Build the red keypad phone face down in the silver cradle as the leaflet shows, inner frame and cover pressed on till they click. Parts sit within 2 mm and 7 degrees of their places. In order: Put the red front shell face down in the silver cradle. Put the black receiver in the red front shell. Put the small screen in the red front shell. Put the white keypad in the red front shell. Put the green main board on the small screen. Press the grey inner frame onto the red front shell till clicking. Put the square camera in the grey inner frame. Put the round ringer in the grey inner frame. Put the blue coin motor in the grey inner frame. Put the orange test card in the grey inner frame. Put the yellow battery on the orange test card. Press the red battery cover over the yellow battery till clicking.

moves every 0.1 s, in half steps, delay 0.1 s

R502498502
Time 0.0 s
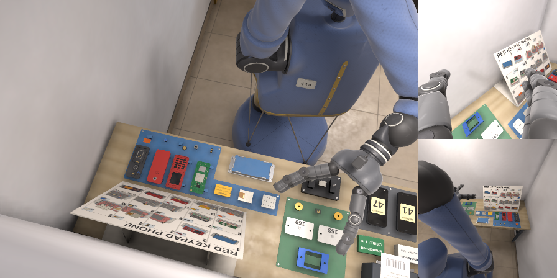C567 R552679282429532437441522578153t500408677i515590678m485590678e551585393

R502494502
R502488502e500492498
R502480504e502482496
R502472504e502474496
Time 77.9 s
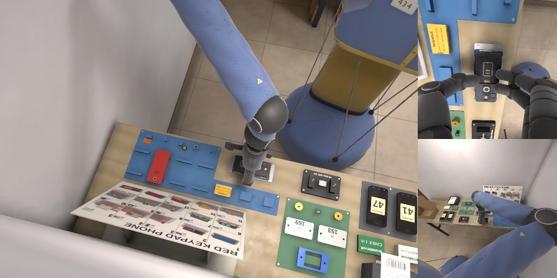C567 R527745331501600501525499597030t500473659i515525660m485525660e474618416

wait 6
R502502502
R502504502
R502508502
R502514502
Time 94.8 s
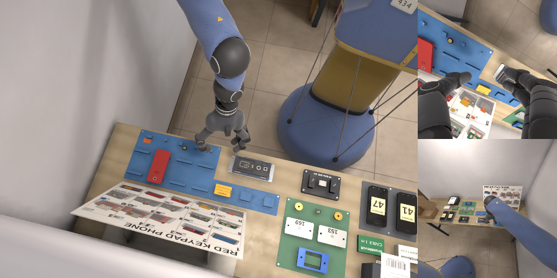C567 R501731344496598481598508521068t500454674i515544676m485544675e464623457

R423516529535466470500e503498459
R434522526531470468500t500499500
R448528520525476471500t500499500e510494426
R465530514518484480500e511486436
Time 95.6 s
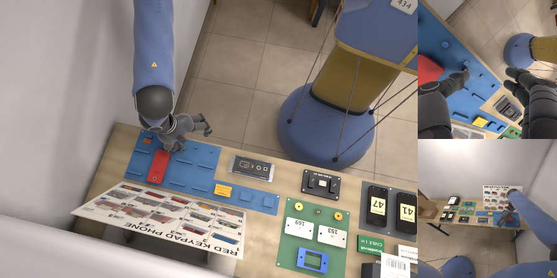C567 R479741354529594516581467548074t500451677i515547678m485547678e466621443

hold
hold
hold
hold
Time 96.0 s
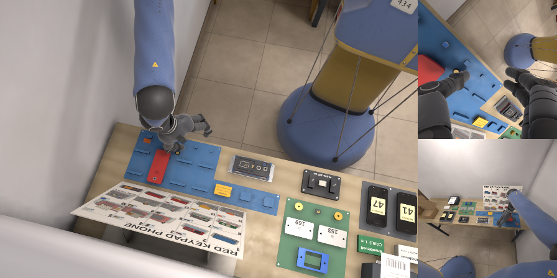C567 R479741354528595516581468548074t500451677i515547678m485547678e466620443

hold
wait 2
R500486500498498500500
R498476500498496502500
R495474509494484505500
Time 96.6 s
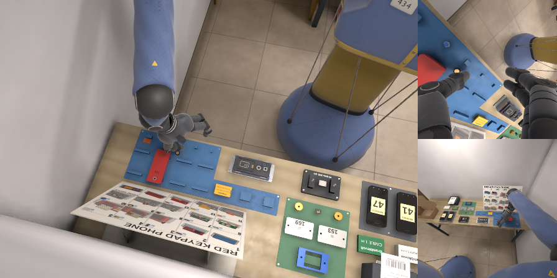C567 R478739353528595515581468550074t500451677i515547678m485547678e466620443

R494478519489470509500
R491484529485458512500
R488490536485450514500t500496500i500504500m500504500
R486496536489446513500t500488500i500512500m500512500e499488530
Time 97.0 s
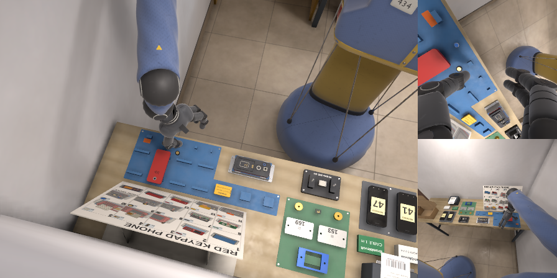C567 R476736358518598513568479570074t500451677i515547678m485547678e466618449

R488502534495444511500t500480500i500520500m500520500e500490520
R489508529499448506500t500478500i500525500m500525500e501494508
R489514527500456504500t500473500i500523500m500526500
R492516519500468502500t500478501i500523500m500525500
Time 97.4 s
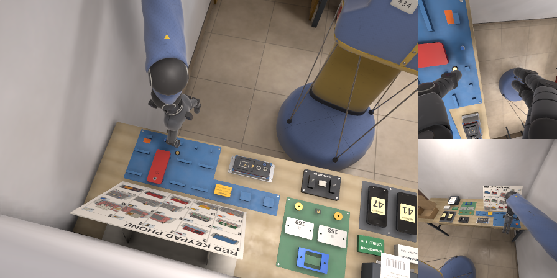C567 R472737365506599514536485592118t500430677i515570679m485570678e466615455

R497518512502482500500t500485501i500517500
R501512506502492500500t500493500
R502502502t500495499i500503500m500501500
Rt500498499
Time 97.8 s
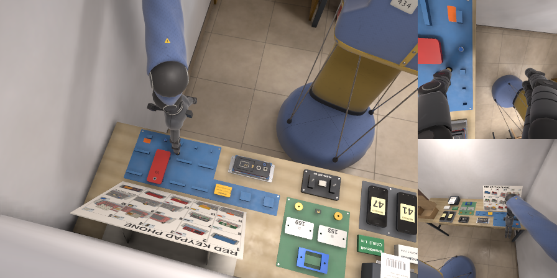C567 R471741367504599515524484596153t500410678i515591678m485591678e466616455

Rt500499499
hold
hold
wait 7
R502502500
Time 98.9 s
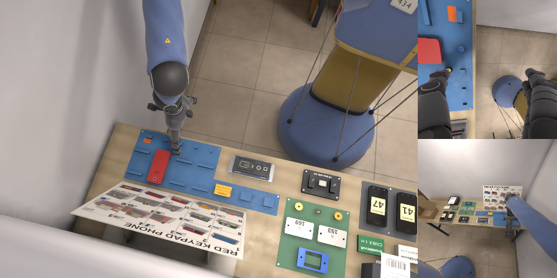C567 R471741367504599515524484596153t500408677i515591678m485590678e466616455

R502508498
R504512500
R504510502
R502508504
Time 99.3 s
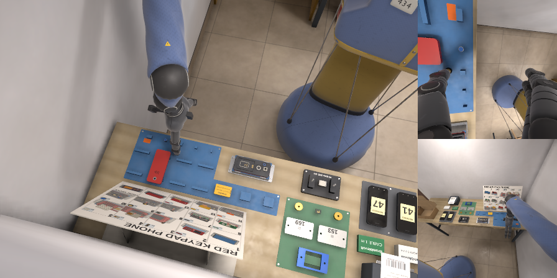C567 R471743367504599515524484596153t500408677i515591678m485590678e466617454

R502506502
R502502502
hold
hold
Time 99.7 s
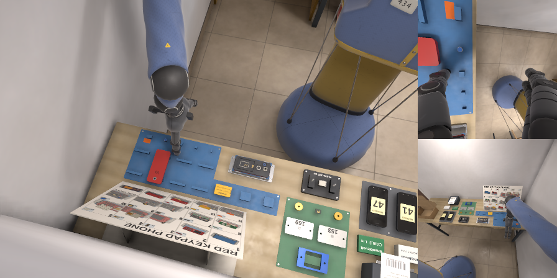C567 R471745367504599515524485596153t500408676i515591678m485590678e465618454

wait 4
R510498503
R519498504
R521498504
R519498506
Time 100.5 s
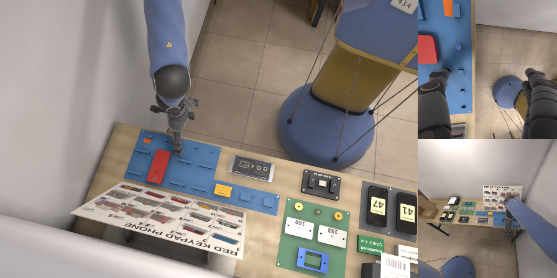C567 R473745367504599515524485596153t500408676i515591678m485590678e465618455

R519498508
R519498512
R516498514e500498504
R514498515t500501501
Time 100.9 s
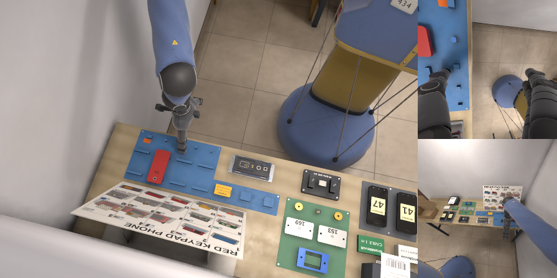C567 R477745369504599515524485596153t500408676i515591678m485590678e465618456

R514498515
R512498515
R510498517
R508498517
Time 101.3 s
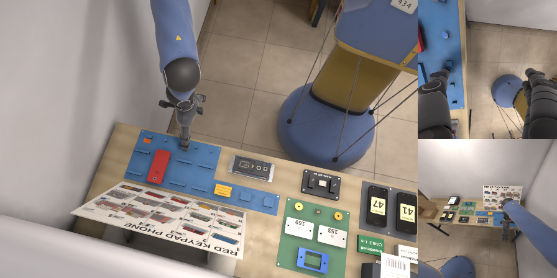C567 R479745372504599514524485596153t500407677i515591678m485590678e465618459

R506498515
R505498511t500502501
hold
R502498502
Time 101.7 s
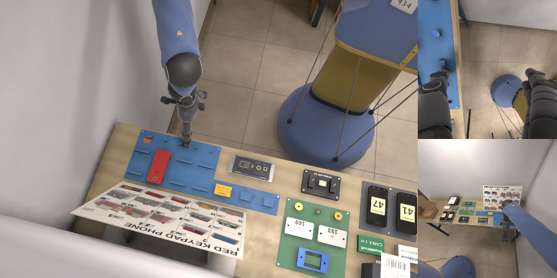C567 R480745375504599514524485596153t500407677i515591678m485590678e465619462

R502494502
R502488502t500502500
R502482500
R502480500t500500499
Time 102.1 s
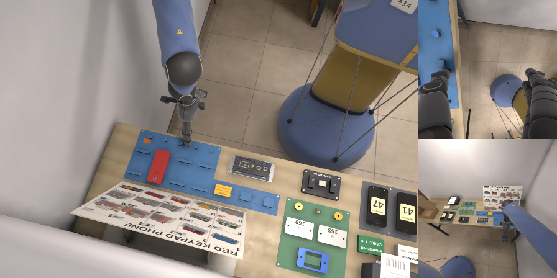C567 R480744375504599515524485596153t500409677i515591678m485590678e465619463

R502484500t500498500
Rt500498500
Rt500499500
hold
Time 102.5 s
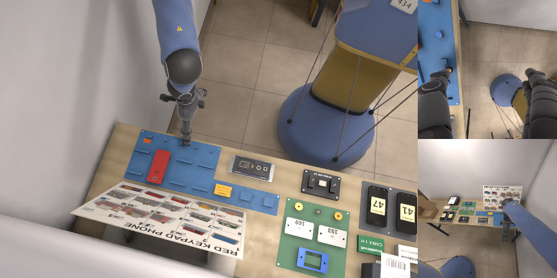C567 R480741375504599515524484596153t500408677i515591678m485590678e465618463

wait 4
R504494500500500502500t500508500i500491500m500492500
R504490500t500512500i500488500m500488500
R502488498498500502500t500511499i500490499m500489499
R502486496t500509499i500491499m500490499
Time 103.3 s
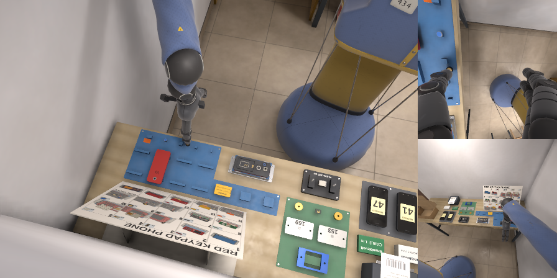C567 R480741375504599515524484596145t500415677i515583679m485583679e465618462

R501486494496500502500t500507500i500490500m500489500
R501486490494500505500t500507500i500489500m500488500
R501488488493500507500t500506500i500488500m500488500
R500488484493500507500t500506500i500489500m500488500
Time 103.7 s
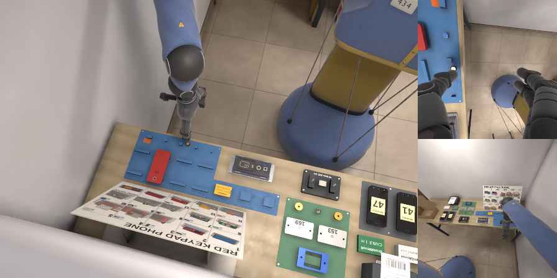C567 R480738373502599512525488596122t500426677i515571678m485569678e465617464

R500490480493500507500t500507500i500489500m500488500
R501492478491500507500t500508500i500488500m500488500e500498502
R501494476491500507500t500509500i500488500m500488500e500498500
R499494476491500505500t500509500i500488498m500488495e500500500
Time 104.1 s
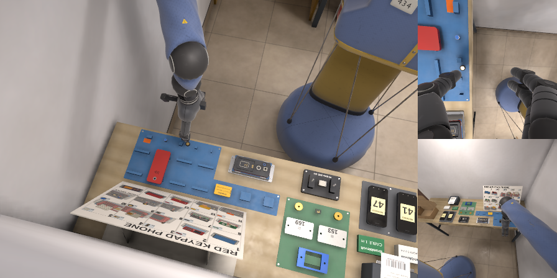C567 R479737369497600507525494597100t500434677i515557678m485555678e465616464

R497498474492500503500t500509500i500488492m500488490
R497500474494500501500t500509500i500488487m500487483
R499502474t500509500i500488485m500489487
R499504474498500498500t500511494i500489489m500490492
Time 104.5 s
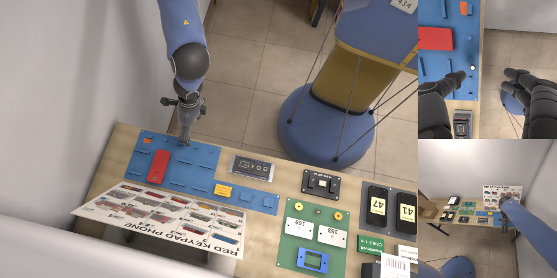C567 R478737363494600502525500597073t500445677i515541671m485538668e466616462

R497506476498500496500t500512489i500490494m500490497
R497508478t500512485i500491498m500489499
R498512480500500496500t500513487i500487500m500488500
R500512482502500496500t500510492i500493500m500495500
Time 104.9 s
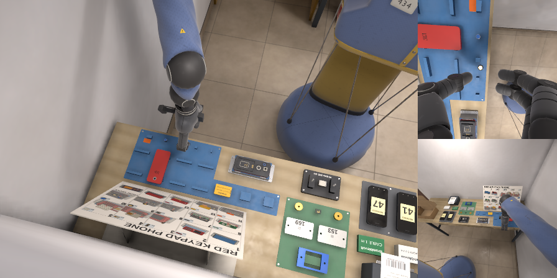C567 R477739358496600501525500597045t500460667i515528660m485526660e466616458

R500512486502500496500t500507497i500495500m500495500
R501512490t500505499i500497500m500498500
R501512494500498498500t500505500
R501510494t500508500
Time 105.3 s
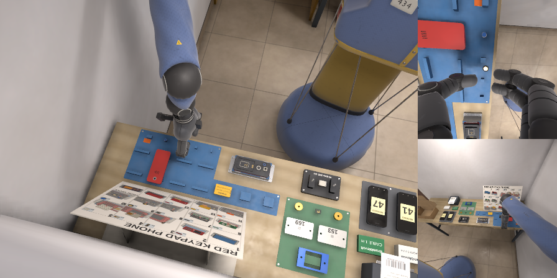C567 R477743354499600502525498597027t500470659i515520660m485519660e466617453

R502508496
R502508498t500506500
R502506500t500501499i500499499m500499499
R502504502t500503498i500496498m500496498
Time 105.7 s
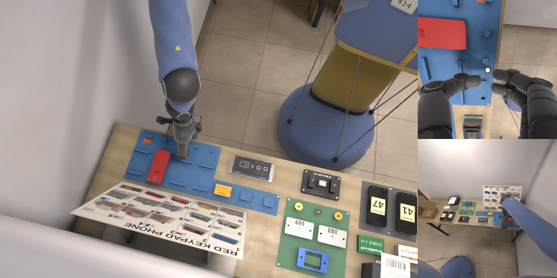C567 R476745353500600502524498597018t500478659i515518660m485518660e465619451

R502502502t500501499i500499499m500499499
R502500500t500504499i500497499m500497499
R502498500t500501501i500502501m500502501e501498494
hold
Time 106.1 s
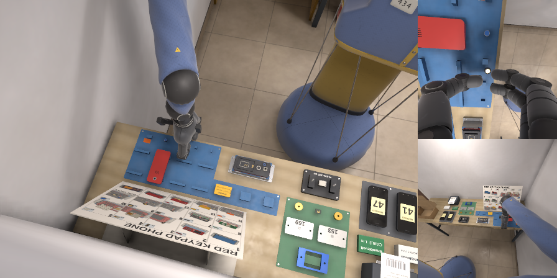C567 R476747353500600502524498597012t500481657i515516659m485516659e465619451

hold
hold
hold
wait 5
R502504502500502498500
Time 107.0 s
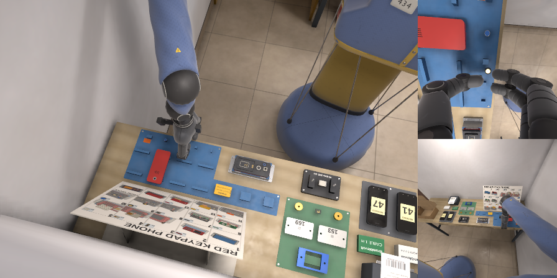C567 R476747353500600502524498597014t500481658i515518660m485518660e466618451

R504512502e496526496
R502516502500500500500e494532499
R502514502e494532501
R502510500
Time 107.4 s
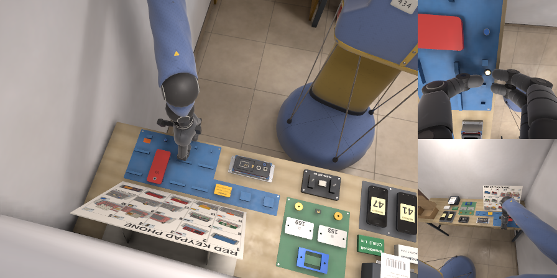C567 R476750353501600502525498597014t500481658i515518660m485518660e465622451

R504508500
R504506500
R502504502
R502502502
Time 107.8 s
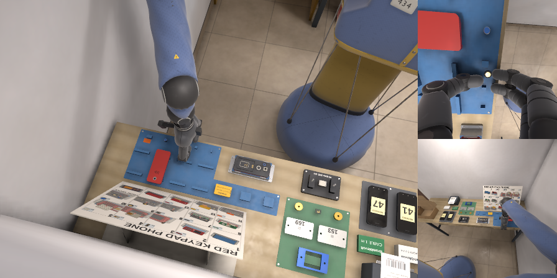C567 R476752353501600502525498597014t500481658i515518660m485518660e464625451

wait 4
Rt500501500
Rt500502500i500499500m500499500
Rt500501500m500500501
Rt500501500m500499500
Ri500499500
hold
Rt500501499m500499499
Ri500499499
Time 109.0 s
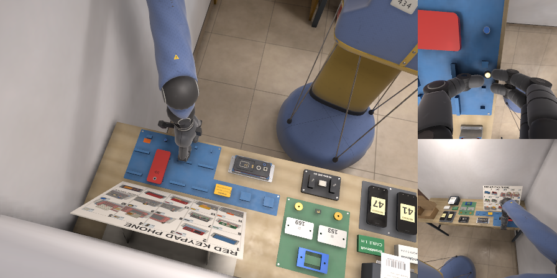C567 R476753353501600502525498597010t500483657i515516659m485516659e464625451

Rm500499500
Ri500499500m500499500
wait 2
Rt500499501
Rt500501500i500499500
Rm500499500
Rt500501500
Rt500500501m500500501
Rt500501500m500499500
Ri500499500
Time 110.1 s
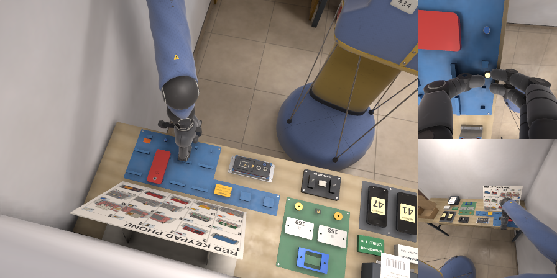C567 R476753353501600502525498597009t500484658i515515660m485515660e464625451

Ri500498500
hold
Ri500498499
hold
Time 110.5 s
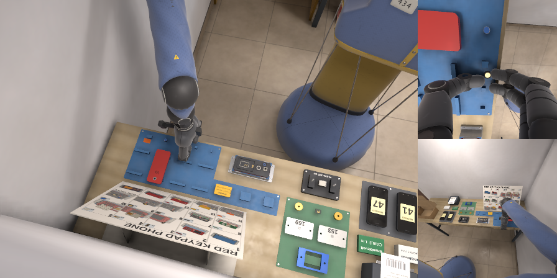C567 R476753353501600502525498597009t500484658i515515660m485515660e464625451

R502494500t500502500
R502486500
R504472500
R510458499498500502500
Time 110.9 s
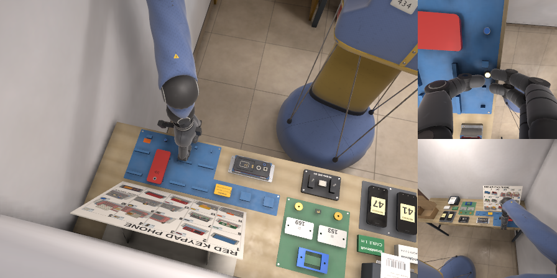C567 R476751353501600502525498597008t500484659i515515660m485515660e464625451

R523448493491500509500
R543442489484500518500e503480522
R560444483478500523500e502480520
R570454478474500523500e502486514
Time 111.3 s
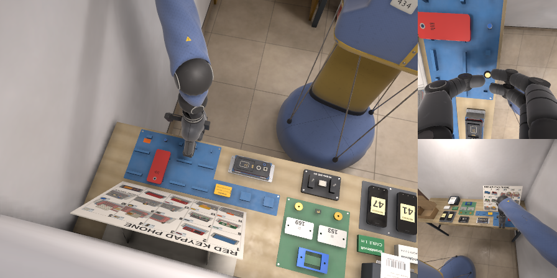C567 R482740351491599493524509597008t500484659i515515660m485515659e465621455

R578466475472500521500
R587474470474500519500
R597480467479500512500
R600486462488498501500e511484436
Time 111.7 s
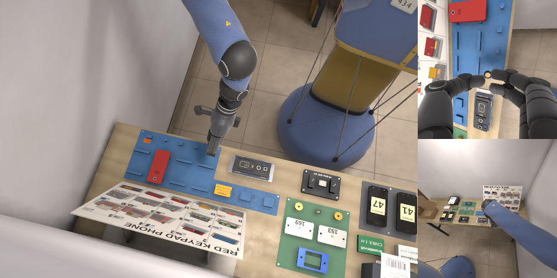C567 R499734344476594474521531593008t500484659i515515660m485514659e466618453

R598494463499498490500e518478426
R594498461512498483500
R588504464522498477500
R577510467528498477500
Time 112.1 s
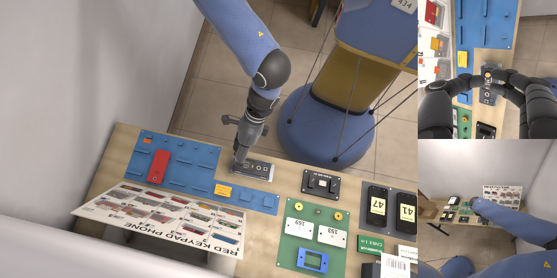C567 R520733336483596477523527594008t500484659i515515660m485514659e470612435

R565518470530500478500e528498412
R557526473530500480500
R544530481524500485500
R527530491513500492500
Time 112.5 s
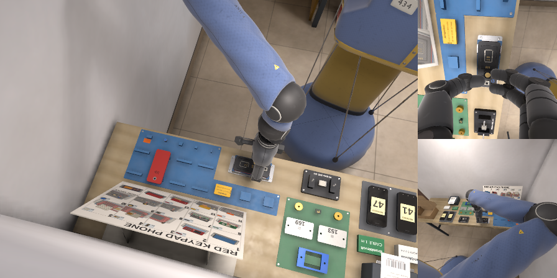C567 R534739329499600500525501597008t500484659i515515660m485514659e477612411

R512520497506500497500
R506508501
hold
hold
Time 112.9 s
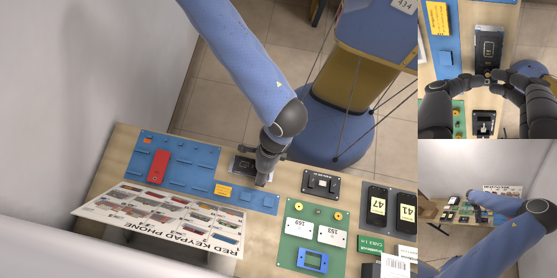C567 R536743329500600502525498597008t500484659i515515660m485514659e478614408

hold
hold
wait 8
R502502500
R502506500
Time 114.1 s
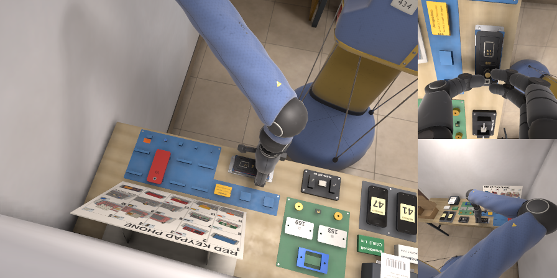C567 R536743329500600502525498597008t500484659i515515660m485514659e478614408

R502508502
R502506502
R502506502
hold
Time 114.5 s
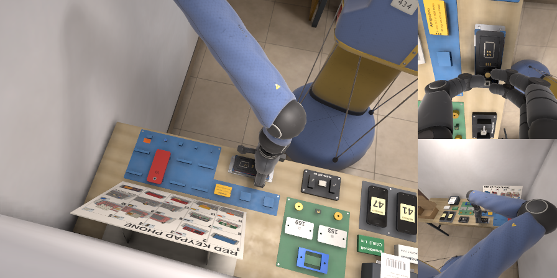C567 R536745329500600502525498597008t500484659i515515660m485514659e478615408

R504500502
R504500500
hold
hold
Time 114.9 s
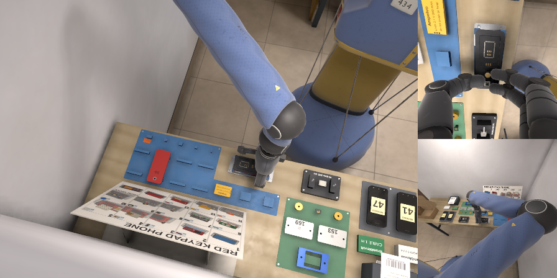C567 R536746329500600502525498597008t500484659i515515660m485514659e478616407

R502496502
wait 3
Rt500501499i500499500
Rt500500499i500499500
Rt500498500i500502500m500502500
